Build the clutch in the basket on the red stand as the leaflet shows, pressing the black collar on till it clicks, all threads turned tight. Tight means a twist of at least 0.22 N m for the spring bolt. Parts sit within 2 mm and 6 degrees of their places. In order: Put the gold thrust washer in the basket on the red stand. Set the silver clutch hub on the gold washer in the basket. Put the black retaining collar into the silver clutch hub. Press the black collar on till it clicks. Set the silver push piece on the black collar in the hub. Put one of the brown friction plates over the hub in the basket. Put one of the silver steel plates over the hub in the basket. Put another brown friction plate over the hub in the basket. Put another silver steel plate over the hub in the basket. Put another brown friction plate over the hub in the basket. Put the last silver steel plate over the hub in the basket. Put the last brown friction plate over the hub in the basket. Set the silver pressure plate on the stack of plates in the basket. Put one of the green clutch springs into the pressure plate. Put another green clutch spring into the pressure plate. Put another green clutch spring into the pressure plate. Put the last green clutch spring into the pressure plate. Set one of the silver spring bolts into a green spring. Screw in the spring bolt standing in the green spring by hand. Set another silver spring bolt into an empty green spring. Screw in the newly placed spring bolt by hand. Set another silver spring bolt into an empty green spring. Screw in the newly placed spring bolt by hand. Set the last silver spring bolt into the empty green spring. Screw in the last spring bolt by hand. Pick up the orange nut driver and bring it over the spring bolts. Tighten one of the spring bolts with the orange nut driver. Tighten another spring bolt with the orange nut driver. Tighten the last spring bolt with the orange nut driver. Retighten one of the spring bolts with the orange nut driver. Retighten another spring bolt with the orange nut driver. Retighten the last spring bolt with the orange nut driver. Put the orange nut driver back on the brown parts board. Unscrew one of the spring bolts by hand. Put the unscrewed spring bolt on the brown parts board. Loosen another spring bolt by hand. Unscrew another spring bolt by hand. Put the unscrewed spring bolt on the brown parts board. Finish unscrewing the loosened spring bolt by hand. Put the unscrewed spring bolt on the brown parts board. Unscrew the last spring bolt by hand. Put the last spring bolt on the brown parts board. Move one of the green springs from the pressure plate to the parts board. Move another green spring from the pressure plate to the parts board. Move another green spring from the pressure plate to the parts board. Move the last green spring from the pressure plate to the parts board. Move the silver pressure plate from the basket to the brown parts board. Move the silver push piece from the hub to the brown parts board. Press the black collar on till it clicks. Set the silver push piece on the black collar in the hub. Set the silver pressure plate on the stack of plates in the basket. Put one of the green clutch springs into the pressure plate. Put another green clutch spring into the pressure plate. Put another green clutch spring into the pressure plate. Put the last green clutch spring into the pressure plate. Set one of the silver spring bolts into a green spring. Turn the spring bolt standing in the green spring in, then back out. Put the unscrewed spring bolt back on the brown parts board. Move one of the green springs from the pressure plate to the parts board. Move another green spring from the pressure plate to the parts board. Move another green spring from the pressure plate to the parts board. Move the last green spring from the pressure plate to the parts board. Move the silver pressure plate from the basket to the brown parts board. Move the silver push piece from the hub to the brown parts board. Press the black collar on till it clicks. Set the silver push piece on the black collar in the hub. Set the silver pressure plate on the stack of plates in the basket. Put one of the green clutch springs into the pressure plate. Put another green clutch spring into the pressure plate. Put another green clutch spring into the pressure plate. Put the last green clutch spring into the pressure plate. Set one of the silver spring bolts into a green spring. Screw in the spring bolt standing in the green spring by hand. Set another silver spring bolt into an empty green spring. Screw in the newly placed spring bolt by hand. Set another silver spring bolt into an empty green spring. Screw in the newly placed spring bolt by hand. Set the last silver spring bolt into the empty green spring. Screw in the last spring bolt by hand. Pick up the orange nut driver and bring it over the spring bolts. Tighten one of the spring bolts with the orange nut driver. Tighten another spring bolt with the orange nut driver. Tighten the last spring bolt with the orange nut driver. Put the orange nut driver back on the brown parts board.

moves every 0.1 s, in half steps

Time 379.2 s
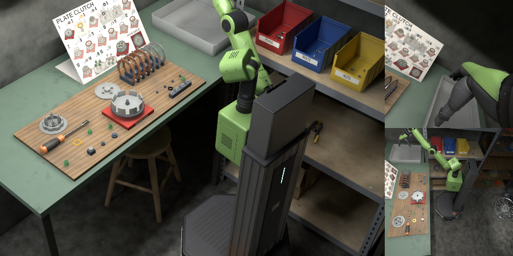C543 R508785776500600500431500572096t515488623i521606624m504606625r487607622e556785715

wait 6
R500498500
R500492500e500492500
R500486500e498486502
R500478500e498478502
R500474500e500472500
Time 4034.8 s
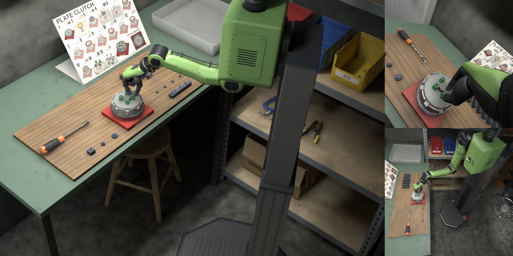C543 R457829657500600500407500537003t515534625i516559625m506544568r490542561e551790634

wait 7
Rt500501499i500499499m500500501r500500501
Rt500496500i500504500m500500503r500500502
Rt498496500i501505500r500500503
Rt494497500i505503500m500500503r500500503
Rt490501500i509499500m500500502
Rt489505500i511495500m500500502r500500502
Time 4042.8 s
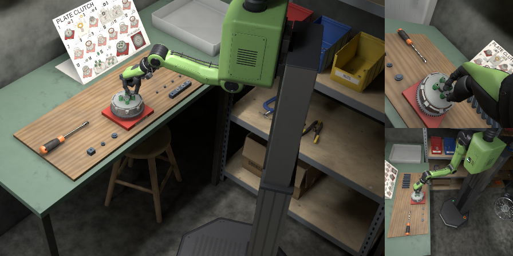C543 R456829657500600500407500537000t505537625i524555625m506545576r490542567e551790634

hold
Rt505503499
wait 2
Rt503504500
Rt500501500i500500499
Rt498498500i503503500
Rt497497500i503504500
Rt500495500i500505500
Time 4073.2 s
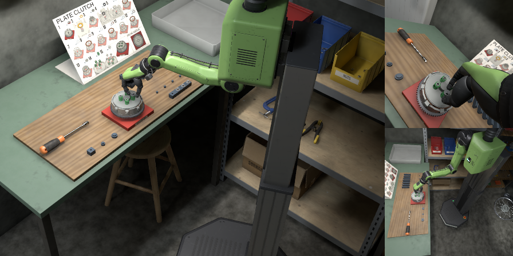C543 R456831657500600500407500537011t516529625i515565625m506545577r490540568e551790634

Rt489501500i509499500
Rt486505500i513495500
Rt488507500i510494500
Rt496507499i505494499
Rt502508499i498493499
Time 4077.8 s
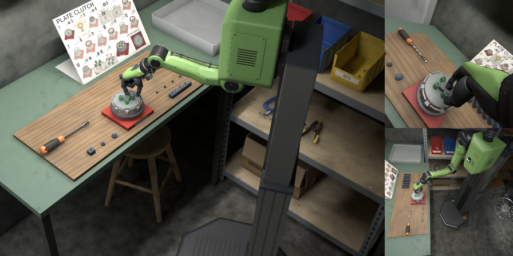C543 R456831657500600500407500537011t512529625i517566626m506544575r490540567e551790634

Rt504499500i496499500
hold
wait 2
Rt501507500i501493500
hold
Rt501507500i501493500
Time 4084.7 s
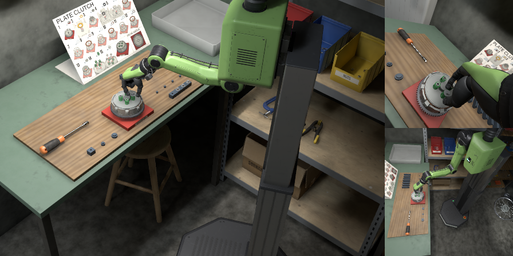C543 R456831657500600500407500537012t509528625i522564627m507545576r490541568e551790634

Rt491508499i508493499
Rt499508499i502493499
Rt504507500i497493499
Rt506506500i495494499
Rt506503500
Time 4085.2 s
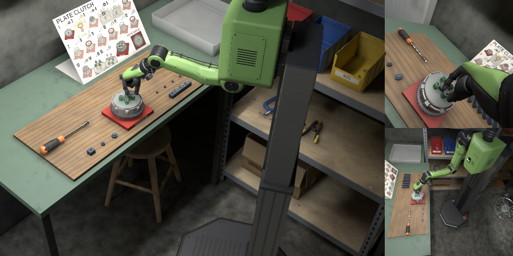C543 R456831657500600500407500537000t503537625i527556626m507545576r490541568e551790634

Ri497497499
Rt506502500i497498499
Rt507501499i496498498
Rt508501499i495498498
Rt510502499i495498499
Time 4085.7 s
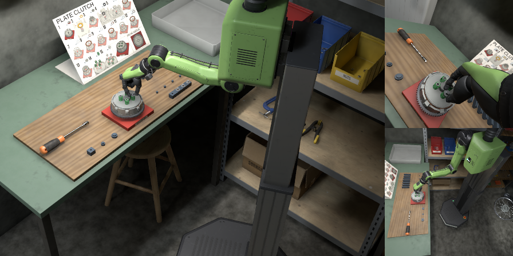C543 R456830657500600500407500536002t507535625i522559626m507545576r490541568e551790634

Rt509503499i495497499
Rt509504499i496496499
hold
Rt503498500i498501500
Rt502496500i499504500
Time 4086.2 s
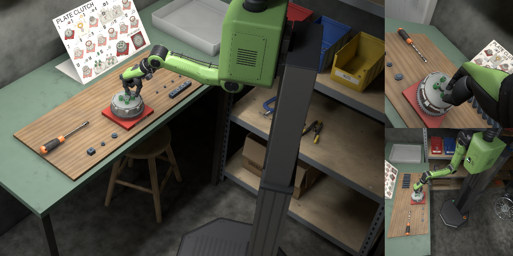C543 R456830657500600500407500536006t515532625i516561626m507545576r490541568e551790634

Rt501495500
Rt496497500i504503500
Rt490501500i510500500
Rt486505500i513496500
Rt488507500i510494500
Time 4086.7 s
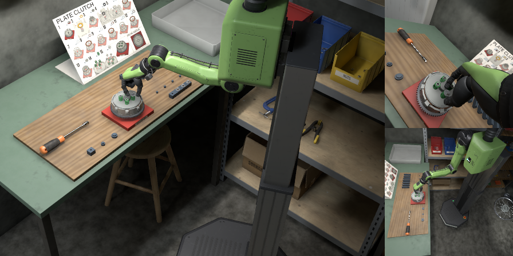C543 R456831657500600500407500537010t507529625i525564626m507545576r490541568e551790634

Rt495507499i504493499
Rt502508499i498493499
Rt506508499i495493498
Rt506504500i496495499
Rt505502500i497497499
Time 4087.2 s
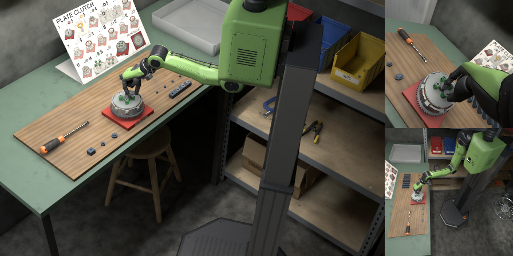C543 R456830657500600500407500537000t504537625i526556626m507545576r490541568e551790634

Rt506502500
Rt506501500i496498499
Rt508501500i495498499
Rt509501499i495498499
R500502500t510502499i495497499
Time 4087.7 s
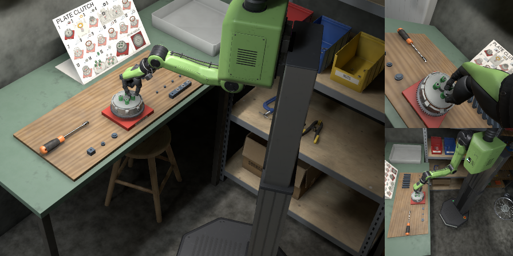C543 R456830657500600500407500536004t509533625i521559626m507545576r490541568e551790634

Rt509504499i495497499
Rt507505499
Rt504500500i497501500
Rt503497500i499503500
Rt502495500i499505500
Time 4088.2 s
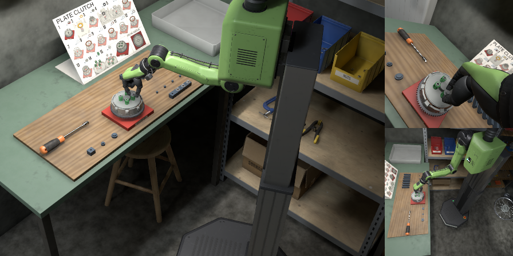C543 R456831657500600500407500536009t516530625i515563627m507545576r490541568e551790634

Rt498496499i502503499
Rt492499500i507501500
Rt487504500i512497500
Rt487507500i512494500
Rt493508500i507493500
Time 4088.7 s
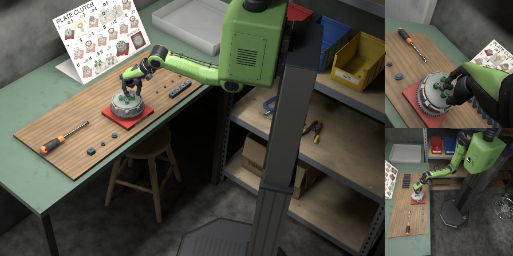C543 R456831657500600500407500537006t502532625i528561626m507545576r490541568e551790634

Rt500507499i501493499
Rt505507500i497493499
Rt505506499i495494498
Rt505503500i496497499
hold
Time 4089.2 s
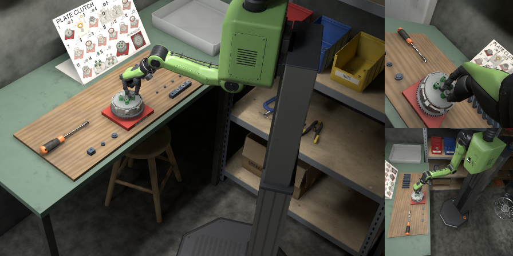C543 R456831657500600500407500537000t504537625i526556626m507545576r490541568e551790634

Rt506502500i497498499
Rt508501499i496498499
Rt509501499i495498499
Rt509502499i494498499
Rt509503499i495497498
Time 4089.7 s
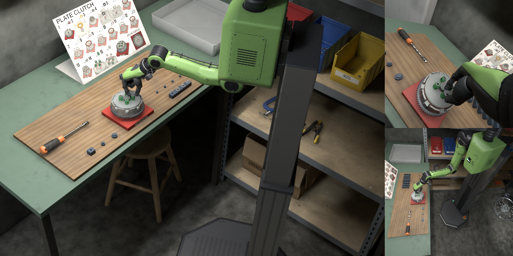C543 R456831657500600500407500536005t510533625i519560626m507545576r490541568e551790634

Rt508505499i496496499
hold
Rt503498500i498502500
Rt502495500i499505500
Rt500495499i500504499
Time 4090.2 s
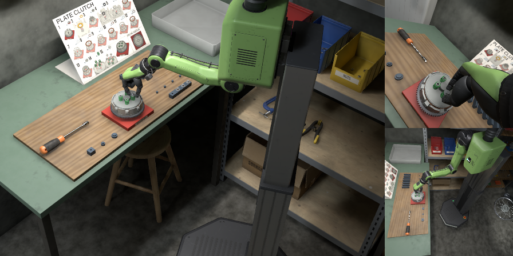C543 R456831657500600500407500537010t516529625i515564626m507545576r490541568e551790634

Rt495498500i505502500
Rt489502500i510498500
Rt487506500i513495500
Rt490508500i509493500
Rt497507499i503493499
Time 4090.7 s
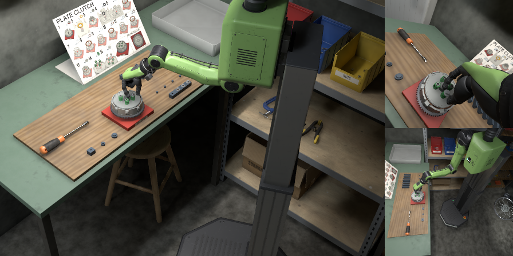C543 R456831657500600500407500537004t501533625i529559626m507545576r490541568e551790634

Rt503507500i498493499
Rt506507499i496493498
Rt505504500i496496499
Rt505503500
Rt506502500i497498499
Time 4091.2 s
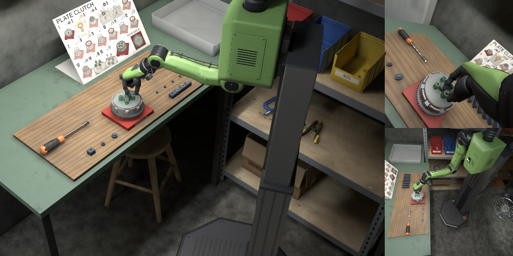C543 R456831657500600500407500537000t504537625i526556626m507545576r490541568e551790634

Rt507502499i496498499
Rt508501499i495499499
Rt509502499i494498499
Rt509503499i494497498
Rt508504499i495496499
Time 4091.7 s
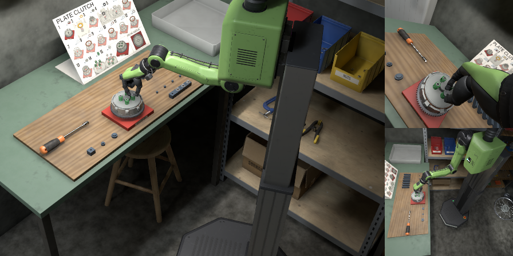C543 R456831657500600500407500536005t511532625i518560626m507545576r490541568e551790634

Rt507505499
Rt504499500i498501500
Rt503496500i499504500
Rt501495500i499505500
Rt497497500i503503500
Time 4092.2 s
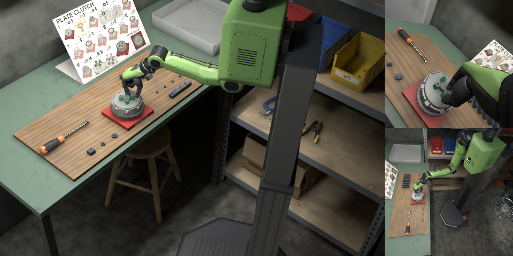C543 R456831657500600500407500537012t516528625i515565627m507545576r490541568e551790634

Rt491500500i509500500
Rt487505500i513496500
Rt488507500i512494500
Rt494507499i505493499
Rt501507499i499493499
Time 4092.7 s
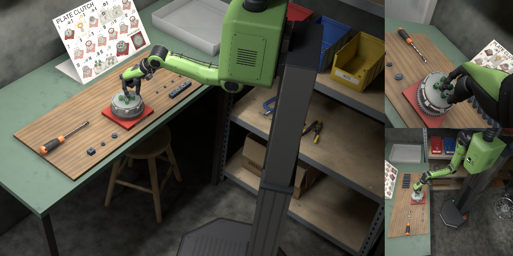C543 R456831657500600500407500537002t501535625i529558626m507545576r490541568e551790634

Rt505507499i495493498
Rt506504500i496495499
hold
Rt505502500i497497499
Rt506502500i496498499
Rt507501500i495498499
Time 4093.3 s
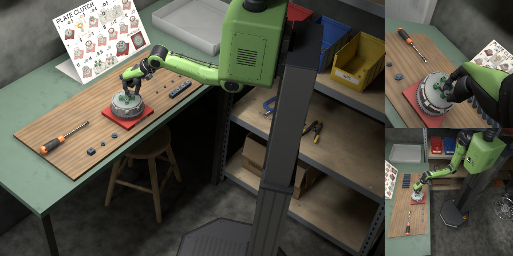C543 R456831657500600500407500537000t505536625i524557626m507545576r490541568e551790634

Rt509502499i495498499
Rt509502499i495497499
Rt509504498i495497498
Rt508505498
Rt505500500i498501500
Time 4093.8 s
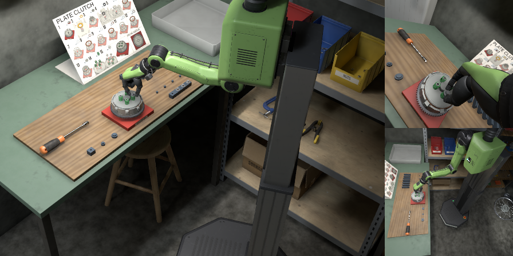C543 R456831657500600500407500536005t513532625i516561626m507545576r490541568e551790634

Rt503497500i499503500
Rt502495500i499505500
Rt499496500i500503500
Rt493498500i506501500
Rt488503500i511497500
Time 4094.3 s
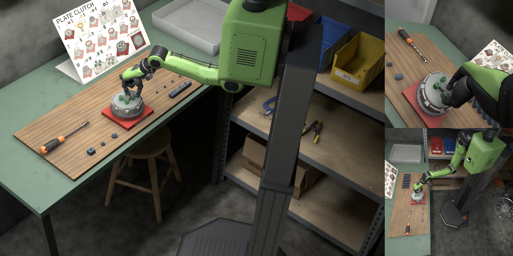C543 R456831657500600500407500537013t514527625i517565626m507545576r490541568e551790634

Rt487507500i513494500
Rt491508500i508493500
Rt498507500i502493499
Rt504507500i497493499
Rt506507499i495494498
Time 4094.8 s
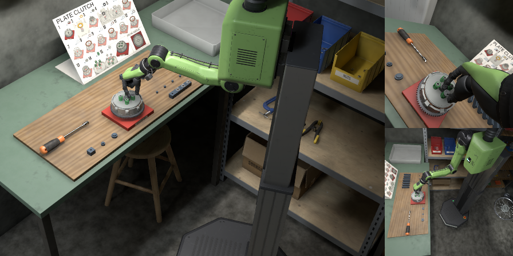C543 R456831657500600500407500537000t503537625i528556626m507545576r490541568e551790634

Rt505503499i496497499
Rt505502499
Rt506502500i497498499
Rt507501500i496498499
Rt508501500i495498499
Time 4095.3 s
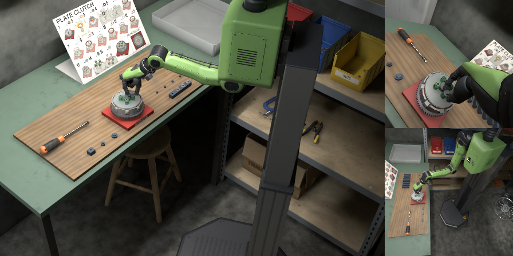C543 R456831657500600500407500536001t505536625i524557626m507545576r490541568e551790634

Rt509502499i494498499
Rt509503499i495497499
Rt509504499i496496499
R500502500
Rt504499500i498502500
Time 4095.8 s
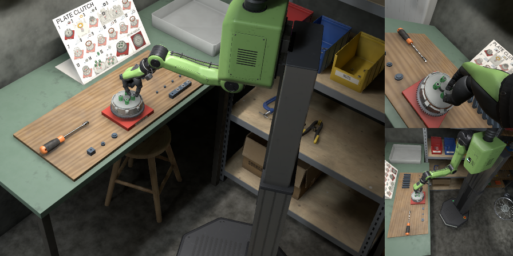C543 R456830657500600500407500536006t514532625i516561627m507545576r490541568e551790634

Rt502496500i499504500
Rt501495499i500505499
Rt496497500i504503500
Rt489501500i509500500
Rt486505500i512495500
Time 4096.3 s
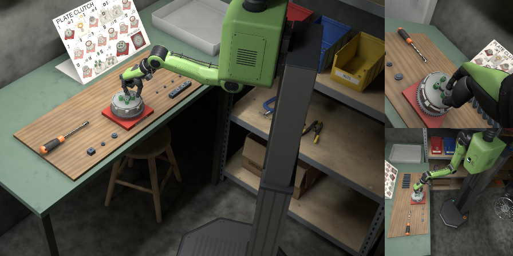C543 R456831657500600500407500537012t512528625i520565626m507545576r490541568e551790634

Rt488507500i510493500
Rt496507500i505493500
Rt503508500i499493499
Rt506508499i495493498
Rt506504500
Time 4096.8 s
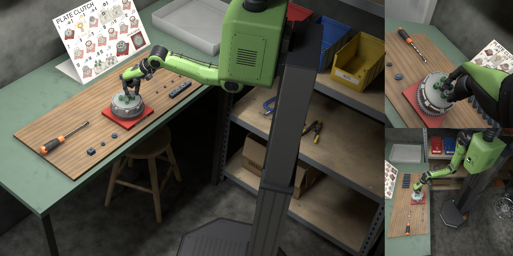C543 R456831657500600500407500537000t503537625i527555626m507545576r490541568e551790634

Ri497497499
Rt505502499i497498499
Rt506502499i496498499
Rt508502499i495498499
Rt509502499i495498499
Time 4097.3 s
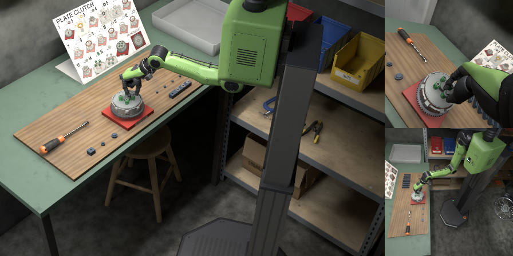C543 R456831657500600500407500536002t506535625i523558626m507545576r490541568e551790634

Rt509503499i495497498
Rt509504499i496496499
Ri497496499
Rt505500500i498501500
Rt503497500i498503500
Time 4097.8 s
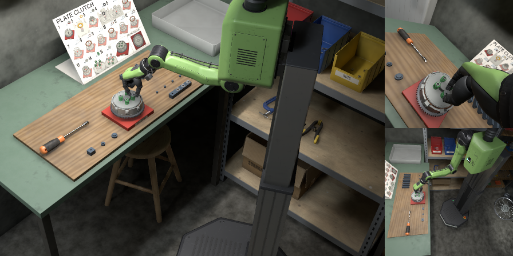C543 R456831657500600500407500536006t515532625i516561627m507545576r490541568e551790634

Rt502495500i499505500
Rt498497500i502503500
Rt492499500i508501500
Rt487504500i512497500
Rt487507500i512494500
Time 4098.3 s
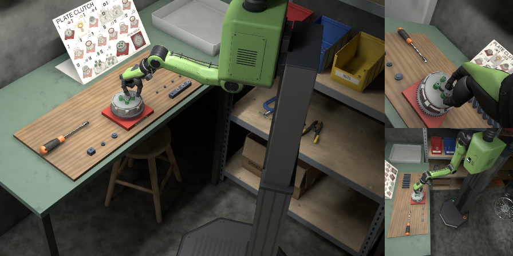C543 R456831657500600500407500537011t509528625i523564627m507545576r490541568e551790634

Rt492508499i506493499
Rt499507499i500493499
Rt505507499i496493498
Rt506506500i496494499
Rt506503500i497497499
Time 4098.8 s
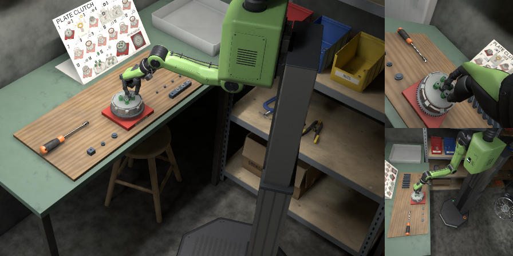C543 R456831657500600500407500537000t503538625i526556626m507545576r490541568e551790634

Ri497498499
Rt506501500i496498499
Rt508501499i496498499
Rt509501499i495498499
Rt509502499i495498499
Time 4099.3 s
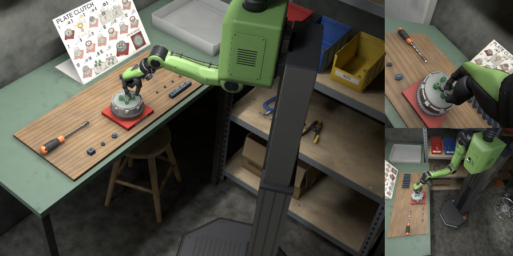C543 R456831657500600500407500536003t508534625i521559626m507545576r490541568e551790634

Rt509503499i495497499
Rt508504499i496496499
hold
Rt503498500i498502500
Rt502495500i499505500
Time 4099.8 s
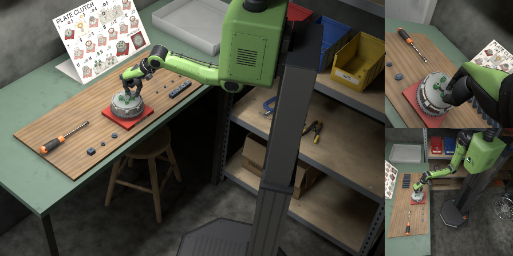C543 R456831657500600500407500536007t515531625i515562627m507545576r490541568e551790634

Rt500496500i500505500
Rt495498500i505503500
Rt489502500i511498500
Rt487506500i513494500
Rt490507500i509493499
